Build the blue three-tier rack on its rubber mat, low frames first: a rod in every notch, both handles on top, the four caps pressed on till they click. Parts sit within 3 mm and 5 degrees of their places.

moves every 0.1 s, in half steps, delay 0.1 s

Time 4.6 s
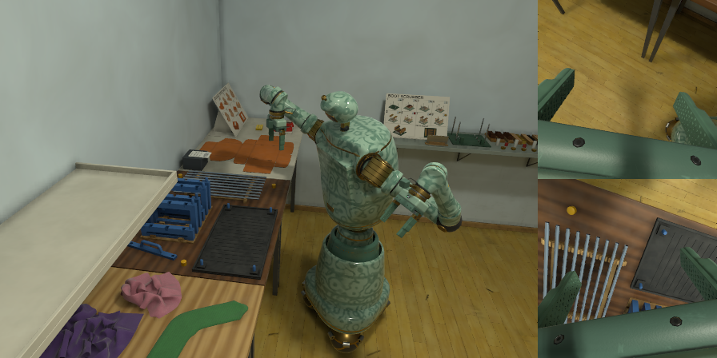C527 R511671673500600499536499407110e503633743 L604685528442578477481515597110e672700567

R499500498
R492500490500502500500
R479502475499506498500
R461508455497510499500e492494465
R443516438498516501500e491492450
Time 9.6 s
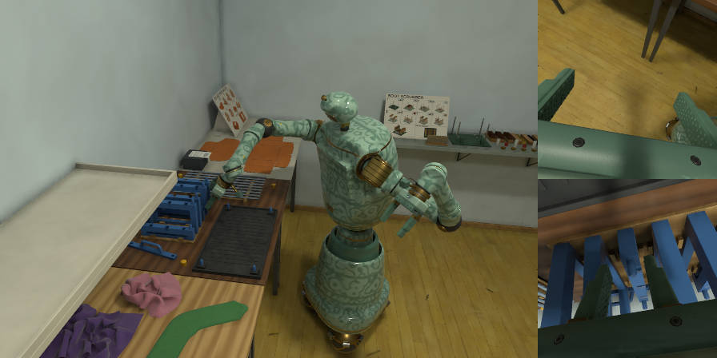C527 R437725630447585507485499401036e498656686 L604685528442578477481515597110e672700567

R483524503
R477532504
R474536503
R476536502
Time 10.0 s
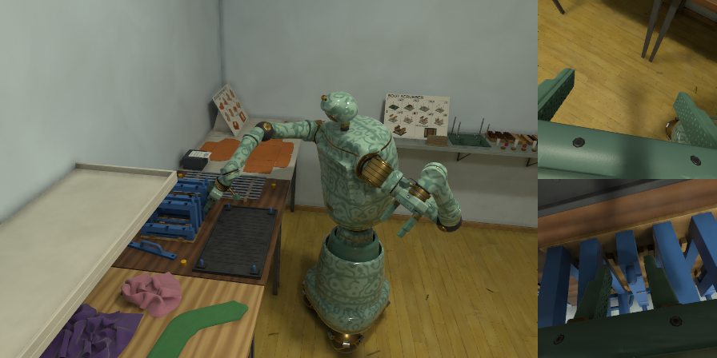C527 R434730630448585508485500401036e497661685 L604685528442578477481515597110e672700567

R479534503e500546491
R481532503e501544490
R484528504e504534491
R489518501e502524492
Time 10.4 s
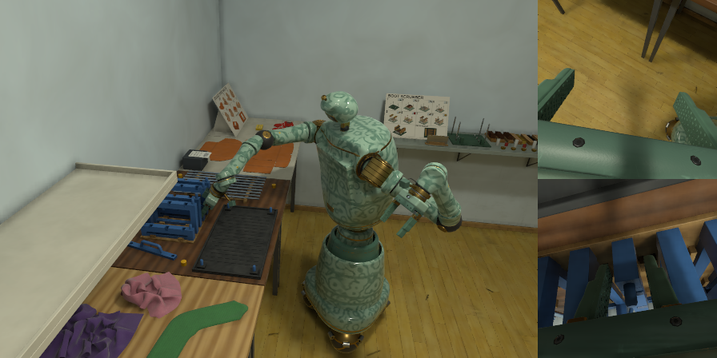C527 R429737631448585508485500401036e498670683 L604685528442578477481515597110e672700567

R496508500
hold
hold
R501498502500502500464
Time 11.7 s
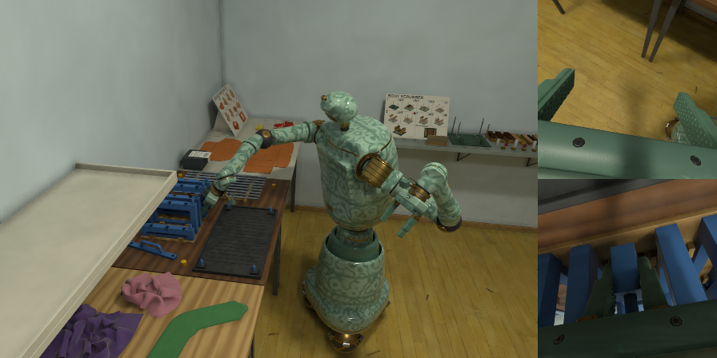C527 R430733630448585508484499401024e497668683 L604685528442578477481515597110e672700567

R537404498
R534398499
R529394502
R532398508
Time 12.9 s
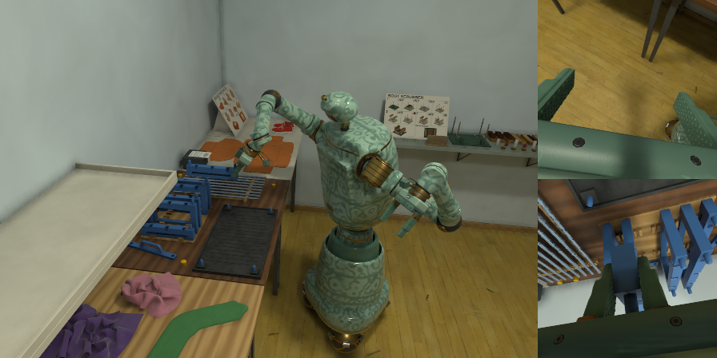C527 R468691637447584508484499401024e505627701 L604685528442578477481515597110e672700567

R604516527
R593530524
R580546520
R566568516
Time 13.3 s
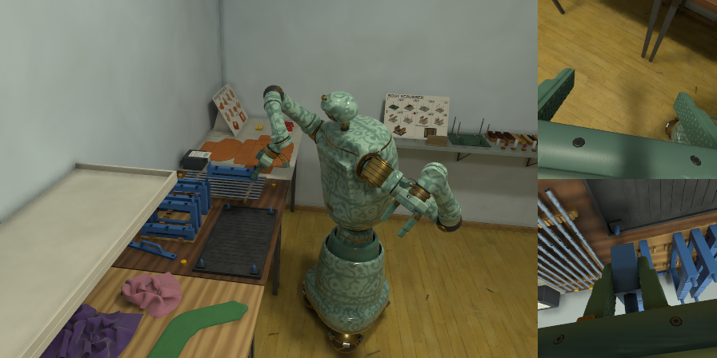C527 R488696642447584508484499401024e508622704 L604685528442578477481515597110e672700567

R555582513
R545592512
R540596510
R533588509
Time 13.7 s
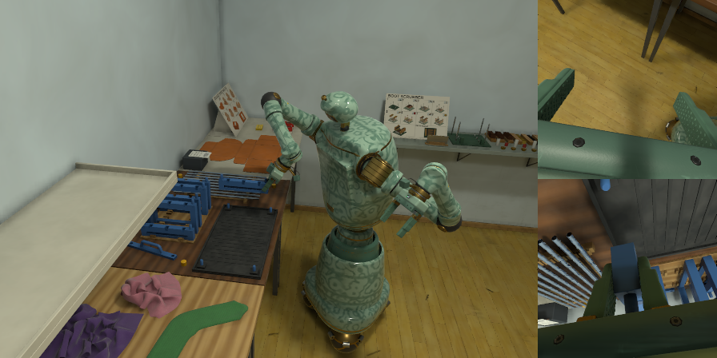C527 R499715645447585508484500401024e505628698 L604685528442578477481515597110e672700567

R526572506500500500500
R518552504
R511532503
R505516502
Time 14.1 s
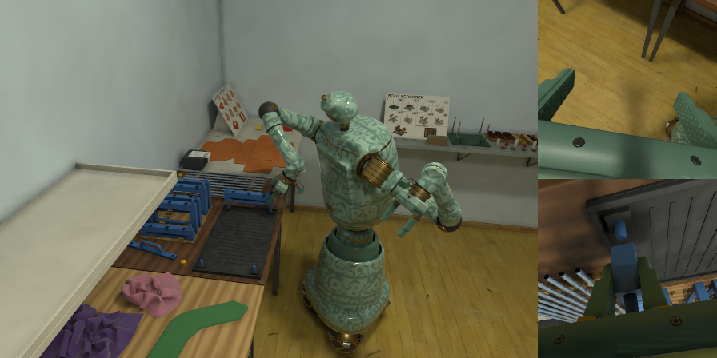C527 R504730646448585509484500401024e503639689 L604685528442578477481515597110e672700567

R501504502
hold
hold
R500500500
R500504500
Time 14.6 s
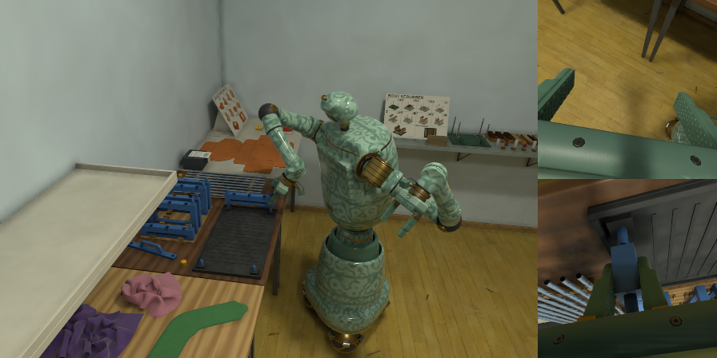C527 R504731646448585509484500401024e502639689 L604685528442578477481515597110e672700567

R503514501
R503520501e492520493
R501524502
R500524500
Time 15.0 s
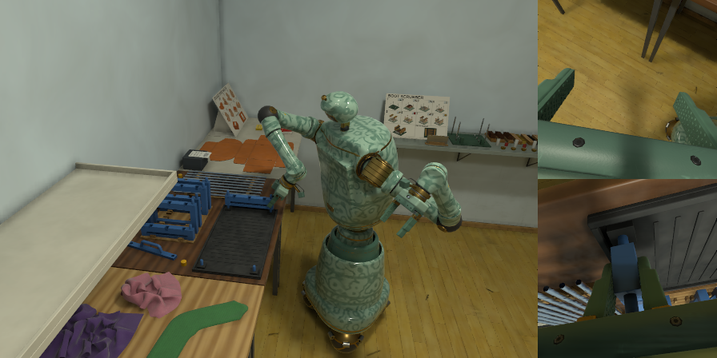C527 R504734646448585509484500401024e502642688 L604685528442578477481515597110e672700567

R501520502
R501512502
R501506502
hold
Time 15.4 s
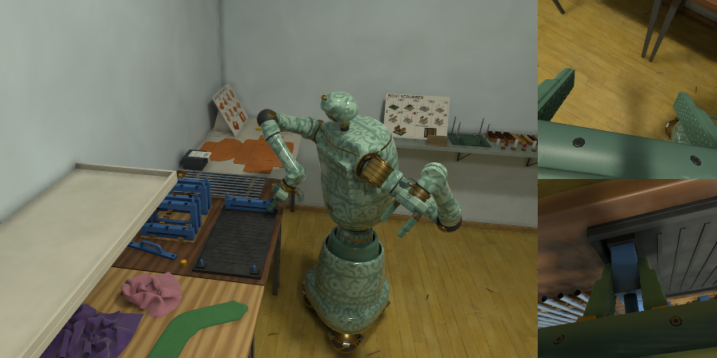C527 R504738646448585509484500401024e501645686 L604685528442578477481515597110e672700567

R500500500
hold
R500500500500500500512
hold
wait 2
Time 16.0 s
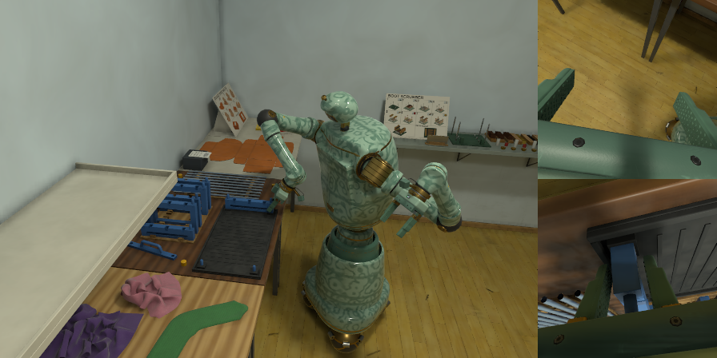C527 R504738646448585509484500401036e501645686 L604685528442578477481515597110e672700567

hold
R504490500
R511480499
R520468498
R526458497
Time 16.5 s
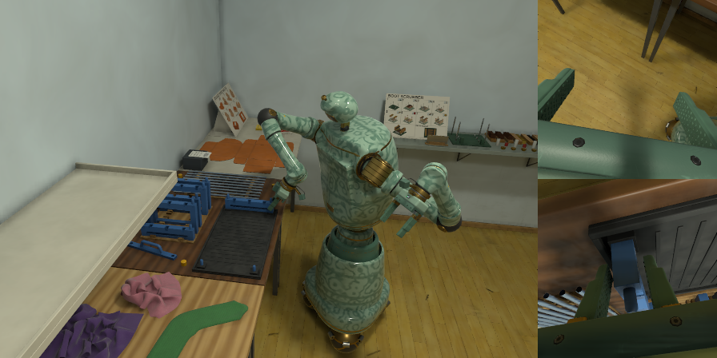C527 R506736646448585509484500401036e501644686 L604685528442578477481515597110e672700567

R528454496
R528454496
R521464497
R514476497
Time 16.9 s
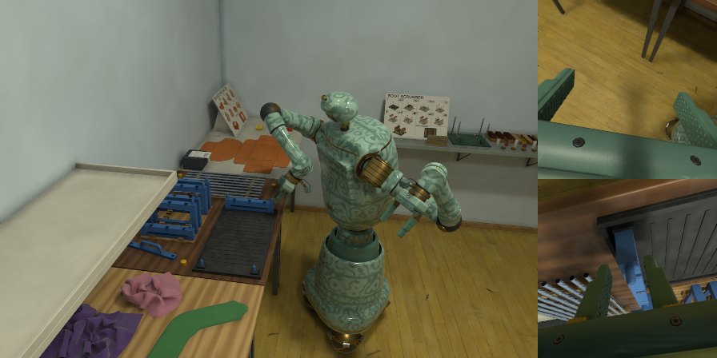C527 R512726645448585508484500401036e504638687 L604685528442578477481515597110e672700567

R506488499
hold
hold
hold
R503494501 L501494502e519474514
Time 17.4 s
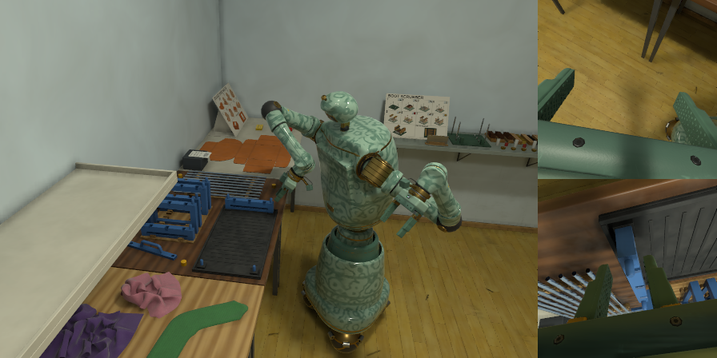C527 R513724645448585508484500401036e506635687 L604685528442578477481515597110e672700567

R503480501e514472501 L504482503e556422547
R501464502498500501500e526448502 L506464503499500503500e575374566
R502450503e530436504 L507448501e571346566
R504444503e529434507 L504442500e553340555
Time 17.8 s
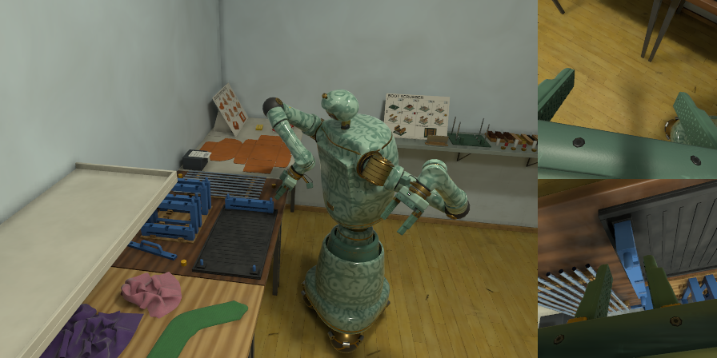C527 R513718645447585508484499401036e510626688 L605679529442578477482515597110e685676578

R500448500500500500500e524440507 L500446500498498501500e537358541
R497450499e522444506 L499448498e525372532
R500454500e521448504 L500452500e516382525
R500462500e519452501 L500458500e512390521
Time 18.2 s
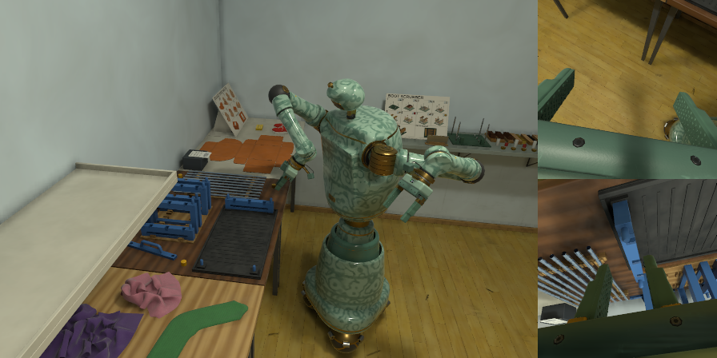C527 R513708645447584508484499401036e514616689 L604670529442578476481516597110e690654583

R500476500e514464497 L499472498500500500500e509404516
R498490501501500497500e507482496 Le502436512
R500498500
R500500500500500500500
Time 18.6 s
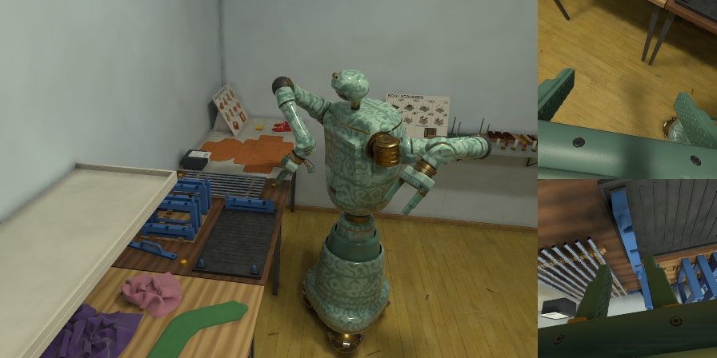C527 R513703644448585508484500401036e517609688 L604664528442578477482515597110e691633587

hold
hold
R501498502 L500498500 B500501501
B503504506
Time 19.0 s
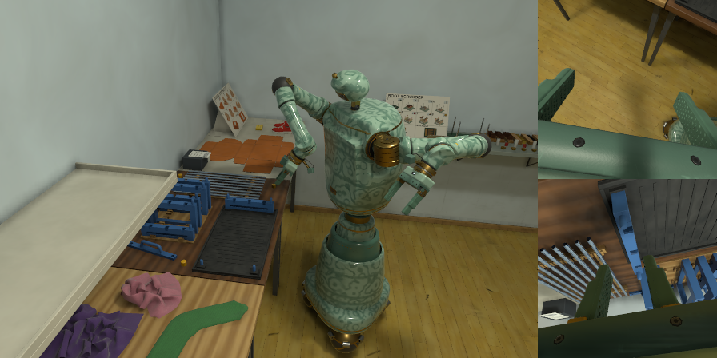C527 R513703644448585508484500401036e517609688 L604664528442578477482515597110e691633587

B509510515
B515516525
B519522534
B523528541
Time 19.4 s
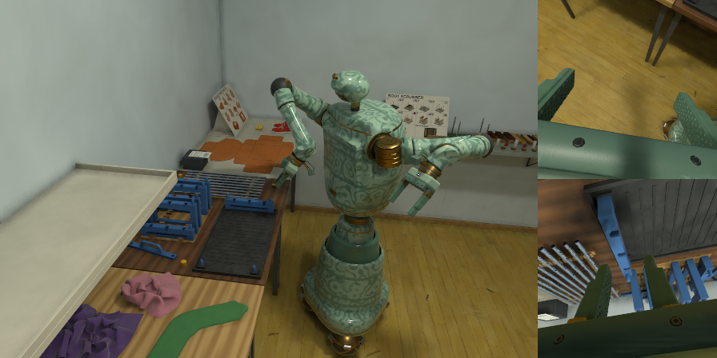C527 R512703633447585505489499401036e514609674 L610664522444578473476516596110e694633584

B527533548
B528535552
B530536554
B530536554
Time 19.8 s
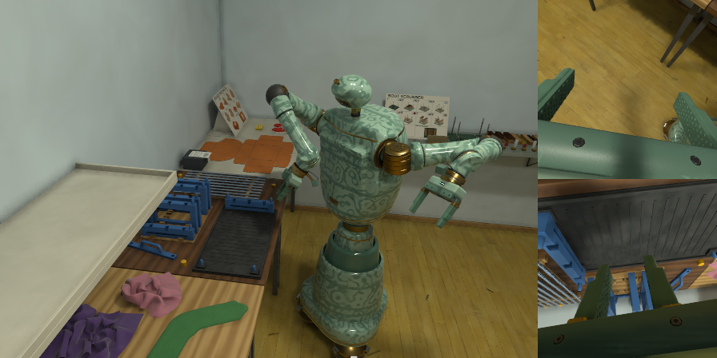C527 R514703601447585498504500400036e510609640 L627664505448578466463515592110e702633579

B528535552
B526532548
B524528542
B520523534
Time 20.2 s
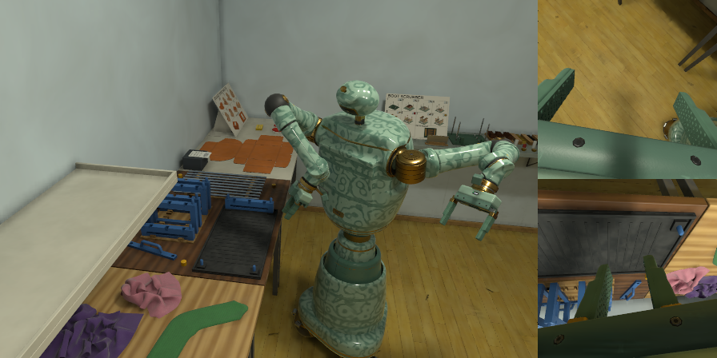C527 R520703572448585491517500401036e510609615 L645664492453578459451515586110e708633576

B514517525
B509510516
hold
hold
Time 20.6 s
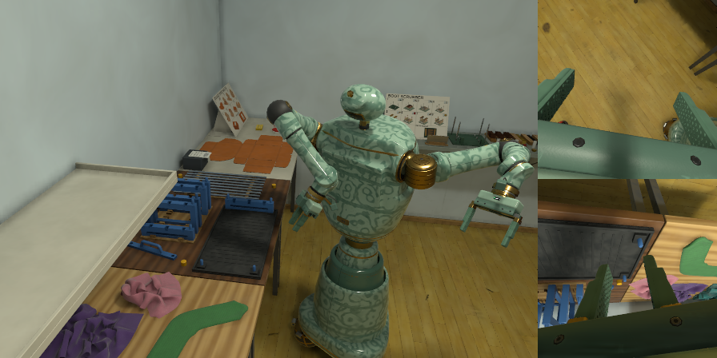C527 R526703555449585487525500403036e512609597 L656664485456578456444515582110e712633575

hold
hold
hold
hold
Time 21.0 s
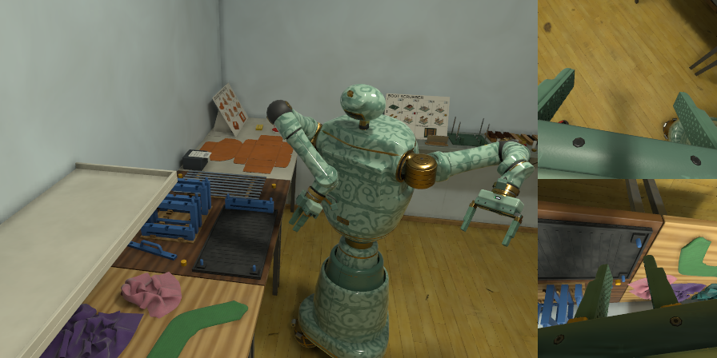C527 R525703555449585486525500403036e512609597 L656664486456578455444515581110e712633575

hold
R493500504499504498500
R483500507495508496500
R470502512493514492500
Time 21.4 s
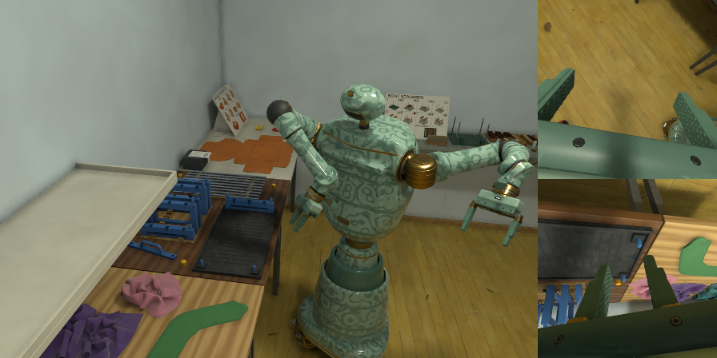C527 R525703555449585487524499403036e511609597 L656664486456578455444515581110e712633575

R459502516492520490500
R447504520491526489500
R439506522489530488500
R436506524488532486500
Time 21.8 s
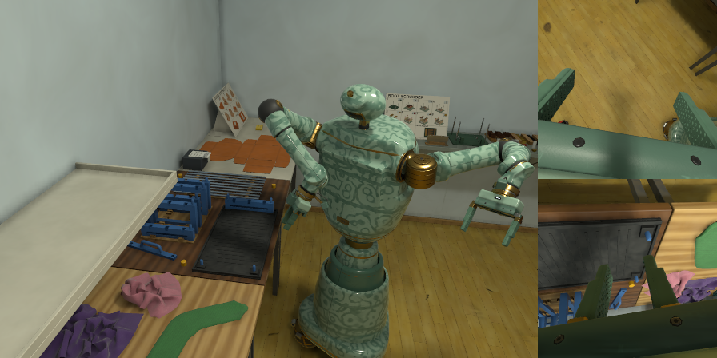C527 R516704558453588489510493401036e502610604 L656664486456578455444515582110e712633575

R437504526488534486500
R436504524490534487500
R436504524491534489500
R436506524491534489500
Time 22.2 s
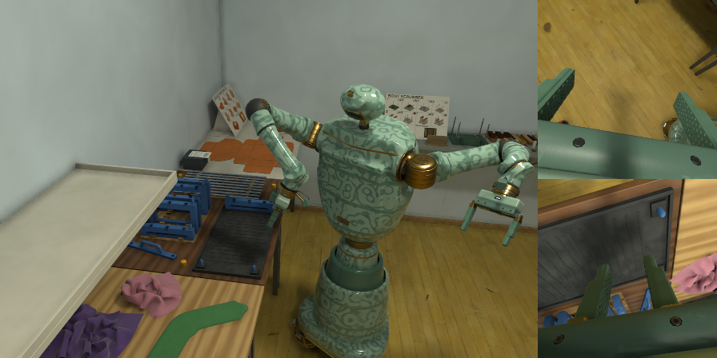C527 R502705563460591492484484403036e491613616 L656664486456578455444515582110e712633575

R436506524491534489500
R436506524493534488500
R436504524493534488500e464536559
R436506524494536490500e467540555
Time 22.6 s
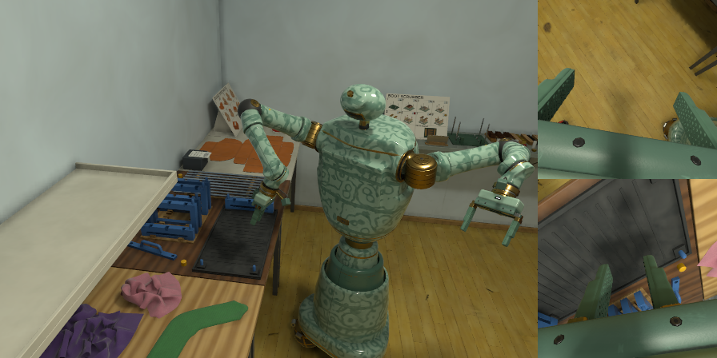C527 R488706569467594496458482411036e483617628 L656664486456578455444515582110e712633575

R434508525495536491500e476530548
R437506523495534491500e479536544
R437506523495536491500e481536540
R434510525495536491500
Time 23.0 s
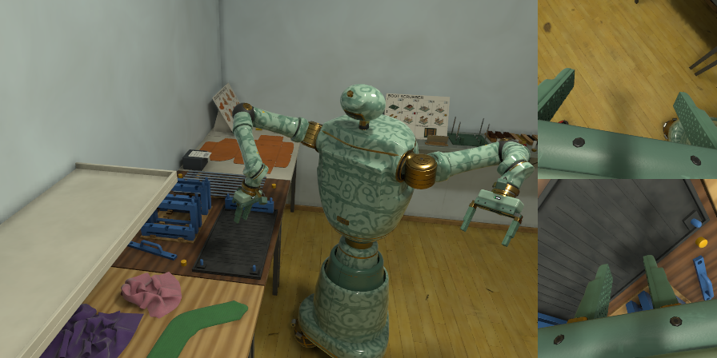C527 R474708574474597499435482426036e477625639 L656664486456578455444515582110e712633575

R436510524498536492500
R437510526498536492500
R436510524498536492500
R436512524498536492500
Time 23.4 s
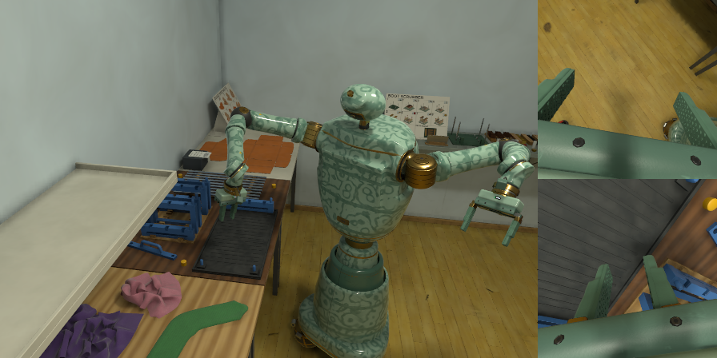C527 R460710579482598503417486446036e474630645 L656664486456578455444515581110e712633575

R436512524501536493500
R436514524502536495500
R435514522502536495500
R436514524502536495500
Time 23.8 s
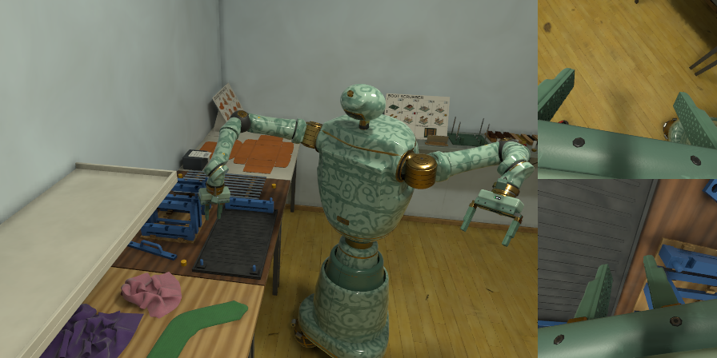C527 R445713585490599507404492474036e473636645 L656664486456578455444515581110e712633575

R436516524503536494500
R437518523503536494500
R441520521503534496500
R451522518503528498500
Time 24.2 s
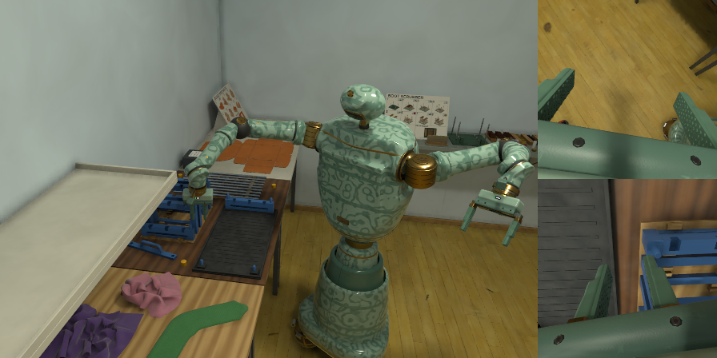C527 R431717590498599511400498501036e473642639 L656664486456578455444515581110e712633575

R459524513503522498500
R474522507502514499500
R486518503
R497508502501502502500
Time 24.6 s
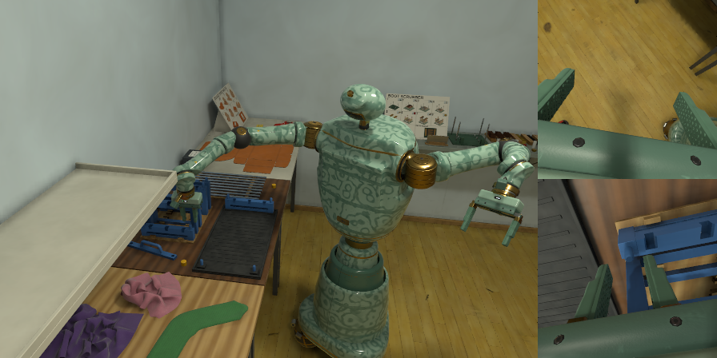C527 R424722592502599513401500515036e474648633 L656664486457578455444515581110e712633575

hold
hold
hold
hold
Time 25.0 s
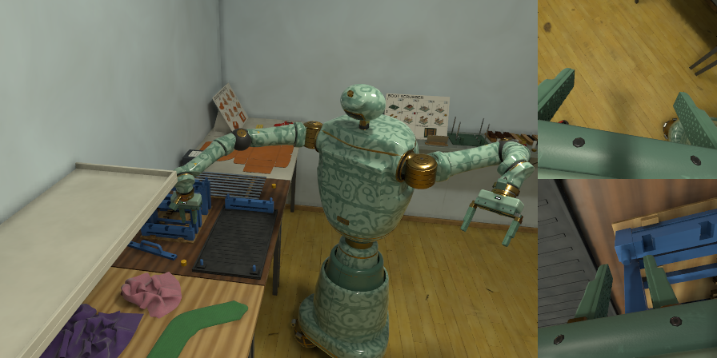C527 R423723593501599513401499516036e474649632 L656664486456578455444515581110e712633575

hold
R500508500
R501516502499500498500
R502528503
R502534503
R502530503
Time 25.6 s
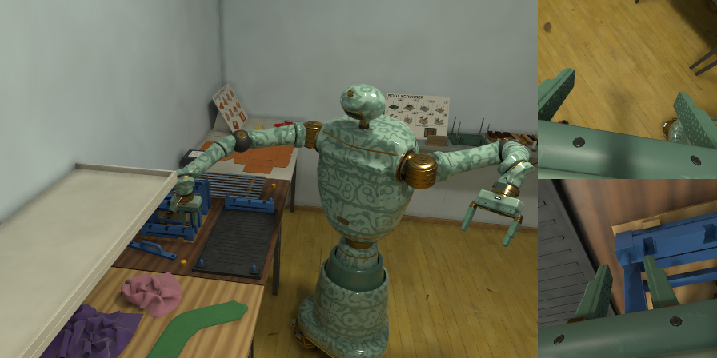C527 R423726593502599513401500516036e474651632 L656664486456578455444515581110e712633575

R502520503
R501510502
hold
hold
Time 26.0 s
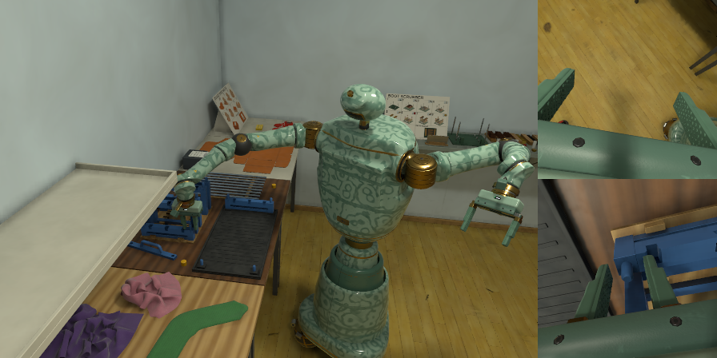C527 R424731593502599513401500516036e474654631 L656664486456578455444515581110e712633575

hold
R501498502500500500464
hold
hold
R500500500
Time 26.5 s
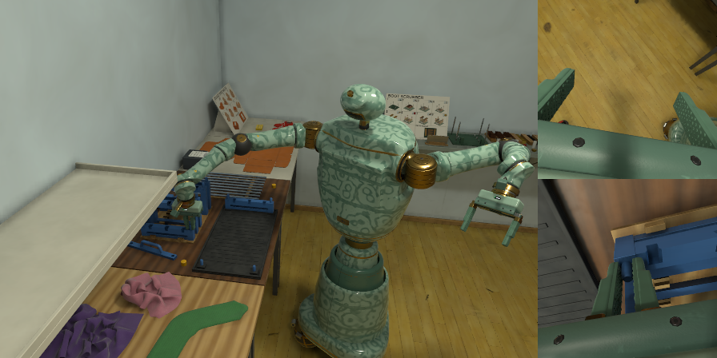C527 R424731593502599513401500516011e474654632 L656664486456578455444515581110e712633575

R500492500
R500480500
R498458501
R500436500
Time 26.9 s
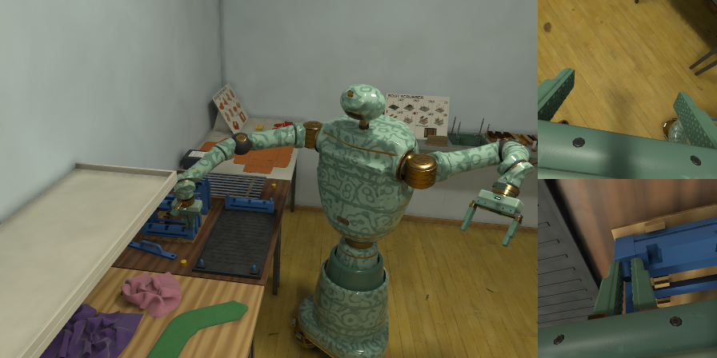C527 R424729593503599513401501516011e474653632 L656664486457578455444515581110e712633575

R502414499500502500500
R501398497500504500500
R499390498501506502500
R501386497501506502500
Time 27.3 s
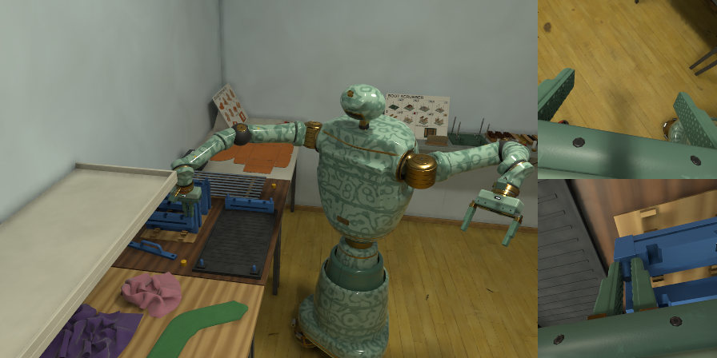C527 R424712593503599512401501517011e474643635 L656664486457578455444515581110e712633575

R503392496499508503500
R502402495499510503500
R502422492499516503500
R505444488499524503500
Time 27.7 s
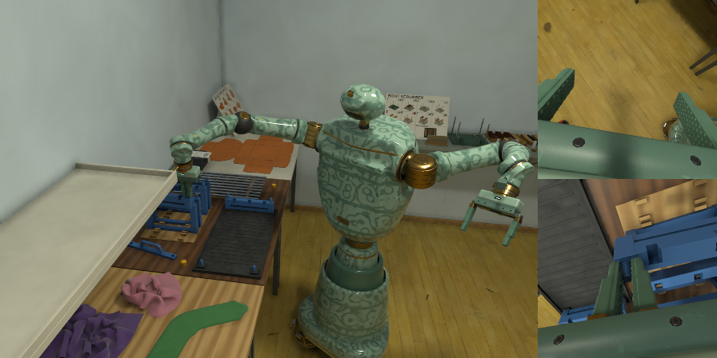C527 R424690592502599512403499523011e476631635 L656664486456578455444516581110e712633575

R506466485500528504500
R505482484498532505500
R506490483497536506500
R508494482497538506500
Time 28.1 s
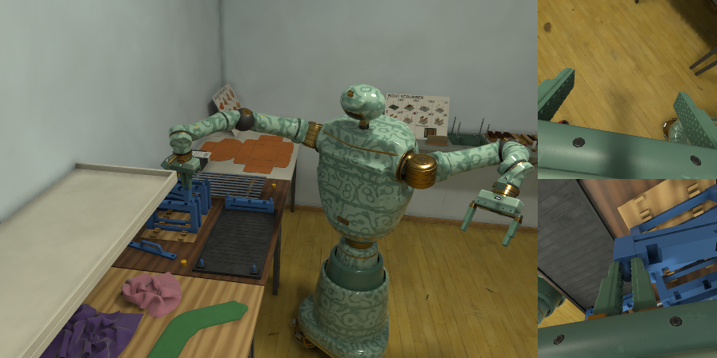C527 R425682589502599510410497543011e477628633 L656664486457578455444515581110e712633575

R506494483498538505500
R506494483497536504500
R508494482497536504500
R508494482497538504500
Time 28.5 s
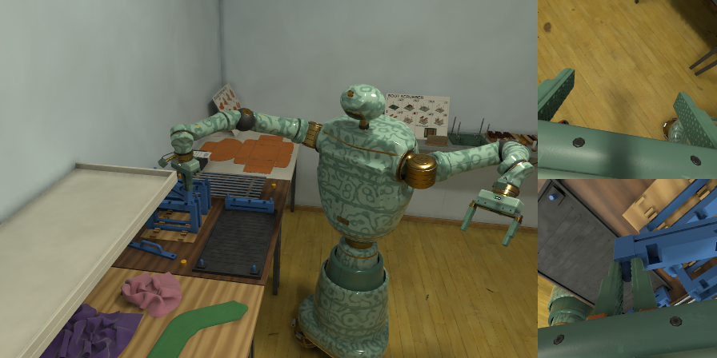C527 R427681586502600508425496566011e478627632 L656664486457578455444515581110e712633575

R506496483498538505500
R506496483497536506500
R508494482496536505500
R508494482497538502500
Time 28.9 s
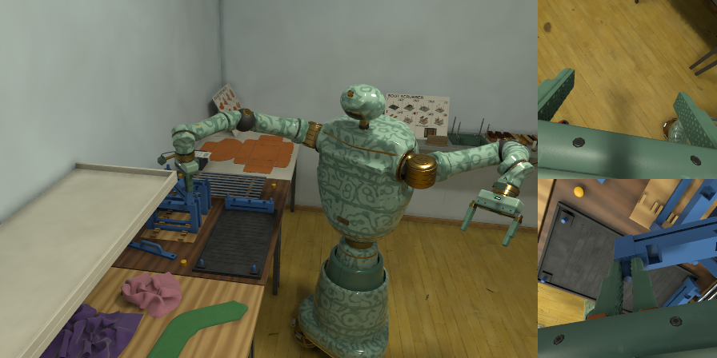C527 R428680581500600505450496587011e478627631 L656664486457578455444515581110e712633575

R508496482499538503500
R508498482499536503500
R506500483497536504500
R506502483497536502500
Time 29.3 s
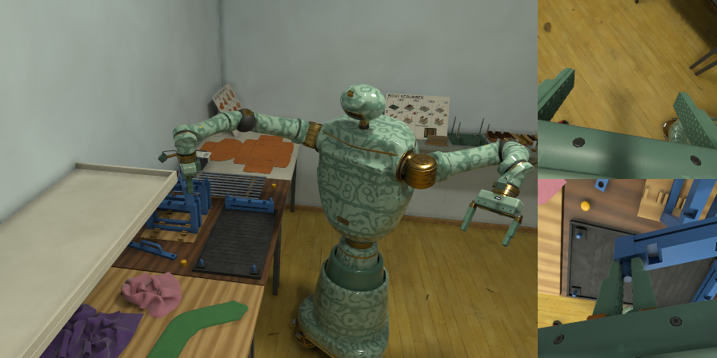C527 R430679577500600503473497596011e478627629 L656664486457578455444515581110e712633575

R507504484497538502500
R508506482497538502500
R508510482498536501500
R506516483498536501500
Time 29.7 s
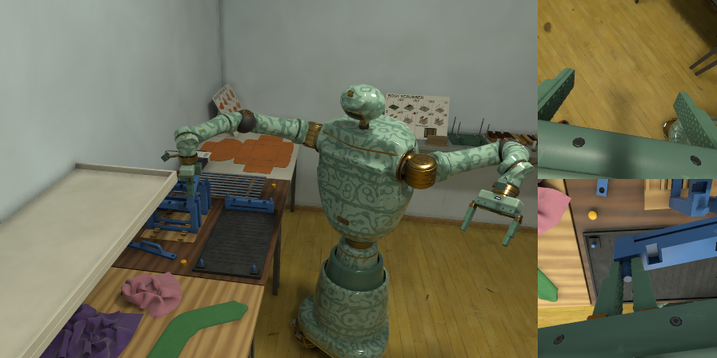C527 R431681574500600500501500600011e478628629 L656664486456578455444515581110e712633575

R506520483498538501500
R509526483497538502500
R509528483497538502500
R509528483497536499500
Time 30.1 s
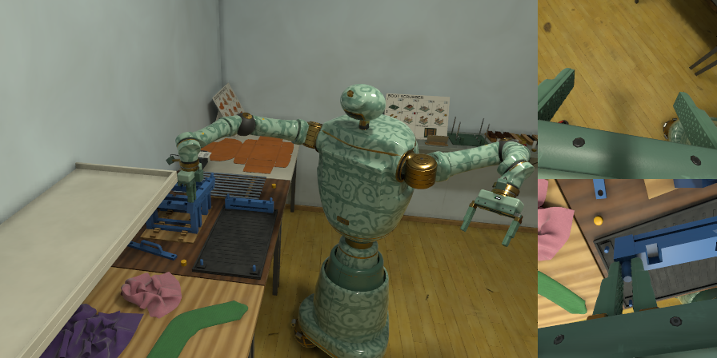C527 R433686569499600498532503595011e478632628 L656664486456578455444515581110e712633575

R509530483497538499500
R506530483497538499500
R507528484497538499500
R509528483497536499500
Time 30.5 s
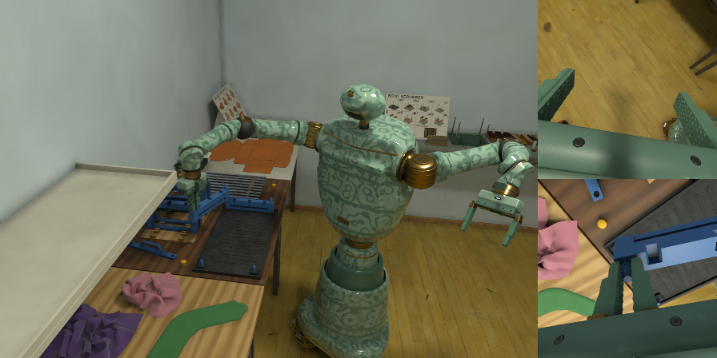C527 R434692566499600496555504583011e477635627 L656664486456578455444515581110e712633575

R508528482496536497500
R508526482496538497500
R507526484497538499500
R509526483496536497500
